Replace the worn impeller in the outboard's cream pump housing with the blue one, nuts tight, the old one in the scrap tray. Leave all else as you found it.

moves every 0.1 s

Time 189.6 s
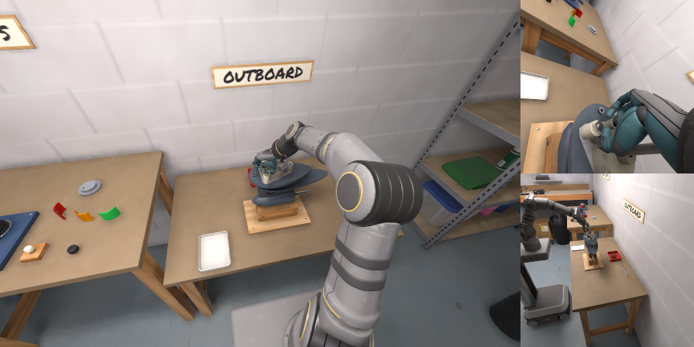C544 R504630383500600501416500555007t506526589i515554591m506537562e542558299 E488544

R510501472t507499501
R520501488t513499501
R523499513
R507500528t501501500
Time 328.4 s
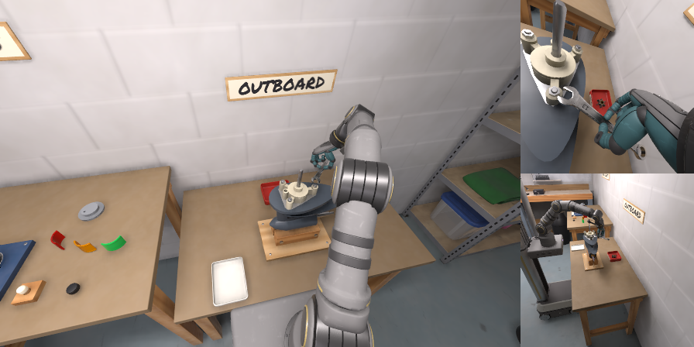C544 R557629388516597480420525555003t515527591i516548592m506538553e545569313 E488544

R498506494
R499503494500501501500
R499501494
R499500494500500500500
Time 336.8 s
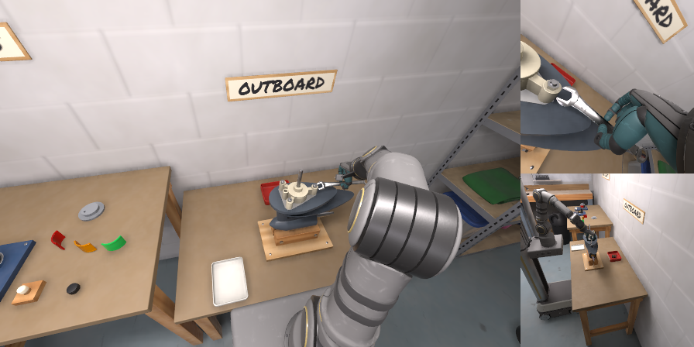C544 R570630372501600500502500600003t514526592i516545591m506537553e539551282 E488544

R506495500
R519495498
R533497495500500501500
R547500494
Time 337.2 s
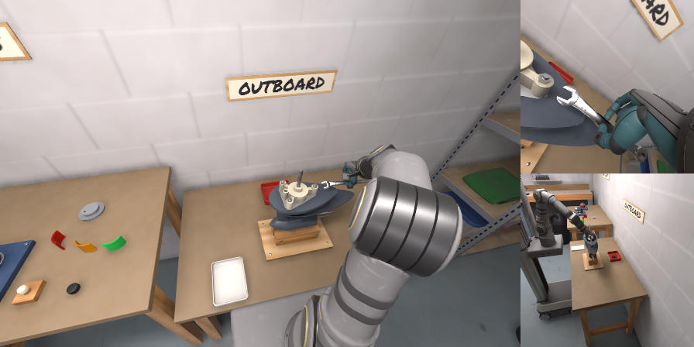C544 R575629371501600500502500600002t515527592i516546590m506537553e541552284 E488544

R556503493
R560506492i500497499
R562507491
R561507491500501500500
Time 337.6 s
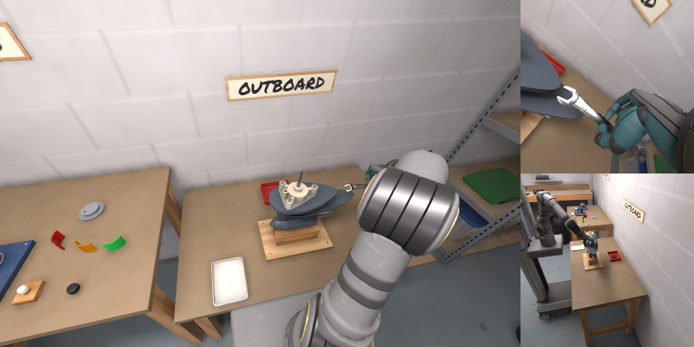C544 R595630369500600500502500600002t515527592i516546591m506537553e547555291 E488544

R559510492
R552519493
R543532493
R532545494
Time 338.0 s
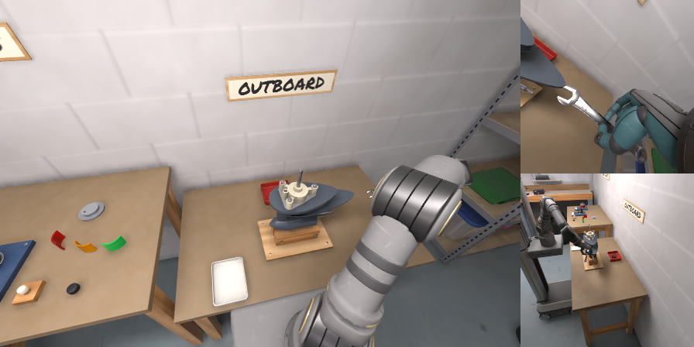C544 R614637366499600500503500600002t515527592i516546591m506537553e557562298 E488544

R523554495
R515560497
R508562498
R504562499e520527514
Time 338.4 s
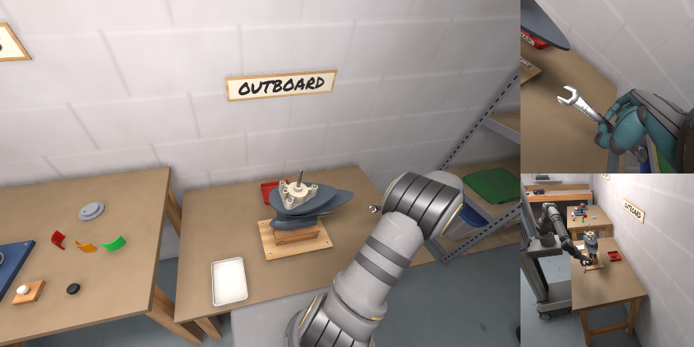C544 R621657365499600500503500600002t515527592i516546591m506537553e566570303 E488544

R501562499
R499563500t501507496i500497500
R499563500
R499562500
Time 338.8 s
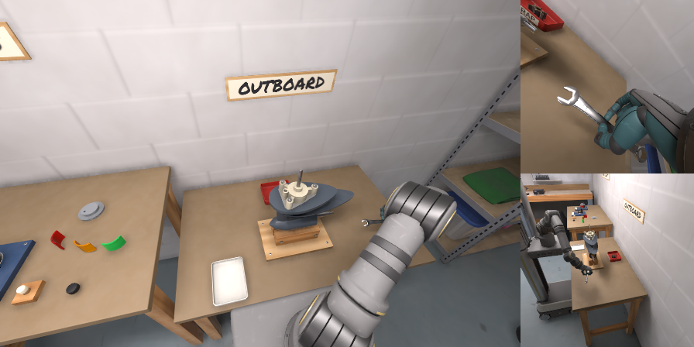C544 R621679365499600500503500600002t515527592i515547592m506537553e573580307 E488544

R499560500
R499553500
R500545500
R500534500
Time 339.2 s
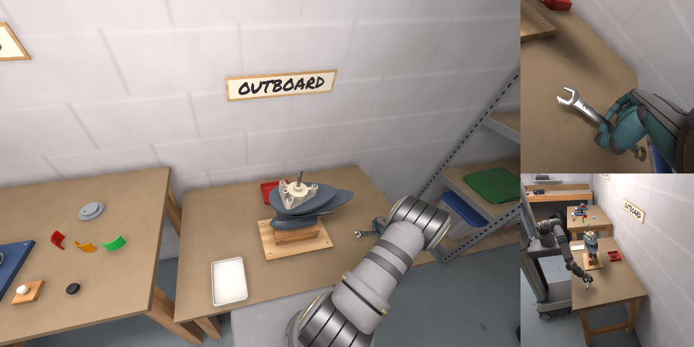C544 R621698364499600500503500600002t515527592i515547592m506537553e580593309 E488544

R500525501
R500517501
R500512500
R500508500
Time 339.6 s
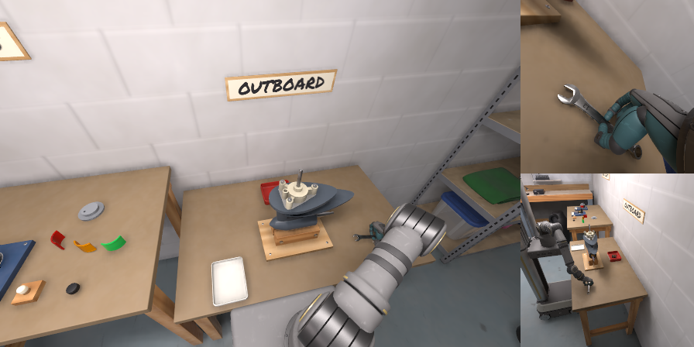C544 R621706365500600500503500600002t515528591i515548593m506537553e582599310 E488544

hold
R500504500
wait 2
R500500501
Ri501494497
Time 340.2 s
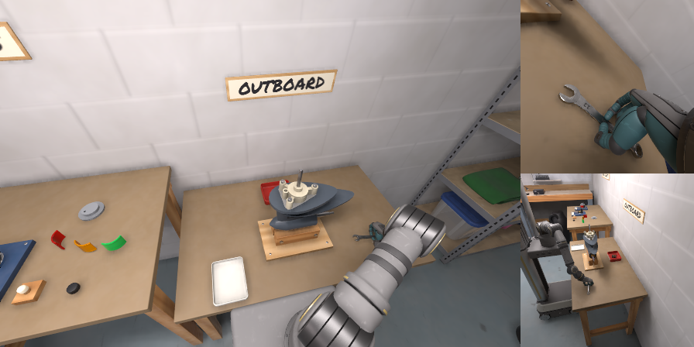C544 R621706365500600500503500600003t515528590i515548593m506537553e582599310 E488544

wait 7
Rt500503499i500497498
Rt500499500i500501500
hold
R500500500t500498500i500502500
Rt500497500i500502500
Rt500496500i500504500
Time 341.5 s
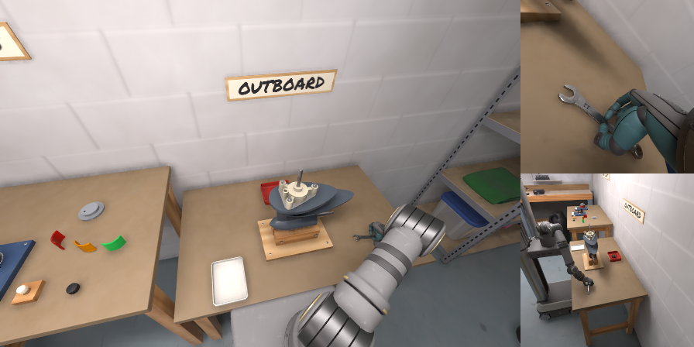C544 R621706365500600500503500600006t515526590i515550593m506537553e582599310 E488544

Rt499495500i499507499m500499504
Rt500498500m500499506
Ri500503499m500499506
Rt500500501i500501500m500500505
